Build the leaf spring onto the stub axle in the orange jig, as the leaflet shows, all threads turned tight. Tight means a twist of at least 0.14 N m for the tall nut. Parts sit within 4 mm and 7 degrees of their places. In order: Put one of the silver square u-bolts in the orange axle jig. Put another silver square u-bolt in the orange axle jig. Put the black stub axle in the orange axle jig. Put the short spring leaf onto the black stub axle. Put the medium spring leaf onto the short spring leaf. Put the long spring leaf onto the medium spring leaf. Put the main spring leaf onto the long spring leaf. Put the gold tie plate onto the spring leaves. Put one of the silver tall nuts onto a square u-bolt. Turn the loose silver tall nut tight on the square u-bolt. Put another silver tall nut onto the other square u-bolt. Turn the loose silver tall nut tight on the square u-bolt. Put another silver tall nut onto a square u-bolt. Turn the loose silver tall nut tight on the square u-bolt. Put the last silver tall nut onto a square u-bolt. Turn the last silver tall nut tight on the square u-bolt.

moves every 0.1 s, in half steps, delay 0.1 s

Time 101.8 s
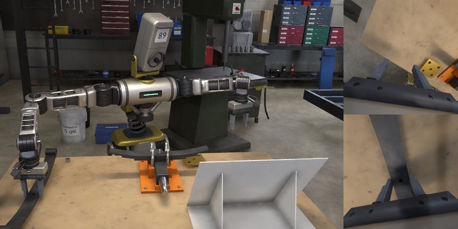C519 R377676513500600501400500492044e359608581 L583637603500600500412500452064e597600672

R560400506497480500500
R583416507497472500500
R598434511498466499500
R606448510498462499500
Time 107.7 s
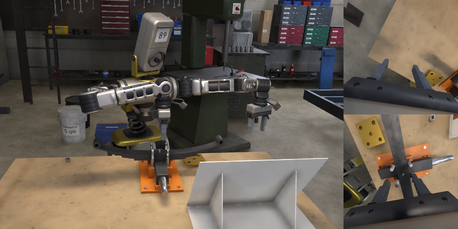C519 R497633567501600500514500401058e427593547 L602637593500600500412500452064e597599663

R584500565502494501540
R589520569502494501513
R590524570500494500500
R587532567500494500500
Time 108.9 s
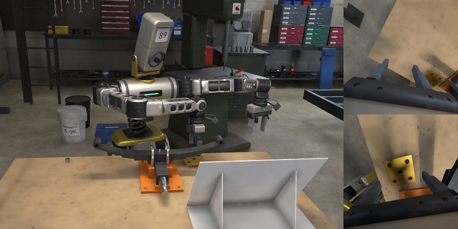C519 R533663594499600500522500402110e469603562 L602637593500600500412500452064e596599663

R500510500
hold
hold
R499526502
R497552503
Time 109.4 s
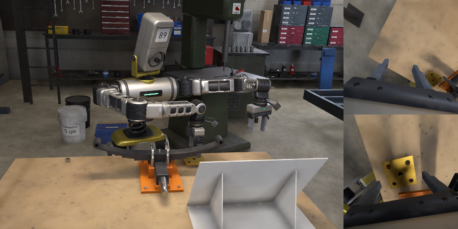C519 R533665594500600500522500402110e469605562 L602637593500600500412500452064e596599663

R497556503
R500542500
R500522500
R500508500
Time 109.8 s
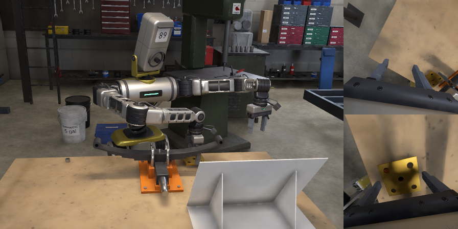C519 R533676595500600500522500402110e469610562 L602637593500600500412500452064e596599663

hold
R500500500498500499460
R500500500498500499460
R500498500500500500460
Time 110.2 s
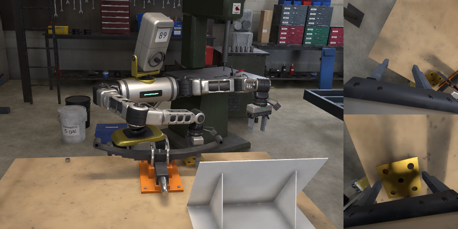C519 R533677595500600500522500402108e470611562 L602637593500600500412500452064e596599663

R500498500500500500490
R500498500500500500490
R500498500500500500490
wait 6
R501498498
hold
hold
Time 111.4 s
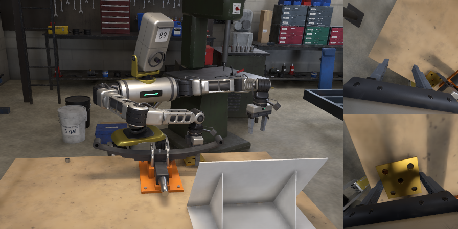C519 R533677595500600500522500402096e469611562 L602637593500600500412500452064e596599663

hold
R500472500
R500444500
R498414499
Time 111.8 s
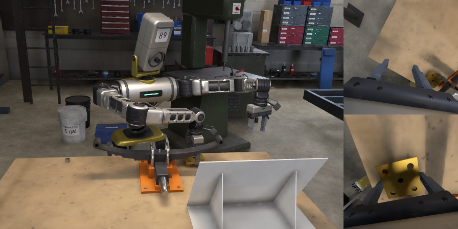C519 R533673595500600500522500402096e469610562 L602637593500600500412500452064e596599663

R494392498
R490378494
R483378489
R470388477500502500500
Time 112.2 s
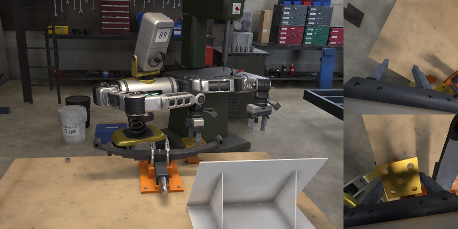C519 R531651594500600500522500402096e468599561 L602637593500600500412500452064e596599663

R453404463500504500500
R431444445500504500500
R414484431502506501500
R404508425502506501500
